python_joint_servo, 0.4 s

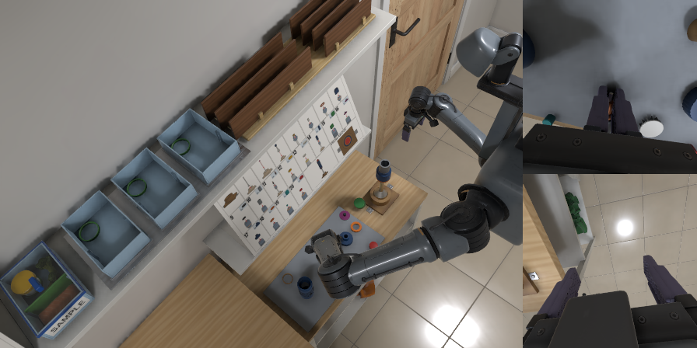R joints 6 -6 15 98 -33 -104 18, 451 -268 123, 0 0 -100, 0 -100 0, 94. L joints 67 59 -119 92 -41 -14 -50, 357 393 25, 0 0 -100, 17 -99 0, 11. Torso joints 576. Base. Camera -17 803 1694, 45 -28 -85, -72 -67 -16
right.servo_j([0.103, -0.108, 0.260, 1.703, -0.574, -1.813, 0.310])
right.gripper.move(0.094)
left.servo_j([1.162, 1.022, -2.079, 1.608, -0.713, -0.237, -0.868])
left.gripper.move(0.011)
torso.move(0.576)
base.move(0.000, 0.000, 0.000)

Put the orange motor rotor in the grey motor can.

right.servo_j([0.102, -0.109, 0.260, 1.704, -0.574, -1.813, 0.310])
left.servo_j([1.212, 1.108, -2.064, 1.745, -0.721, -0.283, -0.902])
left.gripper.move(0.000)
